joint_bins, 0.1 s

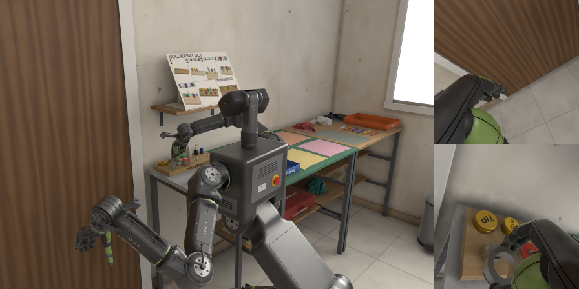R joints 107 24 -104 97 -116 88 -73, 559 -100 81, 10 3 -99, 85 -52 7, 49, tips 15 12 124, 24 77 126, 6 77 125, -11 42 56, -22 42 51. L joints -48 42 94 114 90 -98 -24, 156 569 64, 0 0 -100, -100 0 0, 96, tips 15 12 123, 21 -106 124, 4 -106 125, -13 -107 122, -28 -104 102. Torso joints 264. Base. Camera -716 1004 711, 63 -71 -31, -75 -67 0

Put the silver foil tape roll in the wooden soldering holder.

127 128 129 122 129 125 124 93 128 128 128 128 128 128 128 128 128 128 128 128 128 128 128 128 128 128 128 128 128 128 255 128 128 128 128 128 128 128 128 128 128 128 128 128 128 128 128 128 128 128
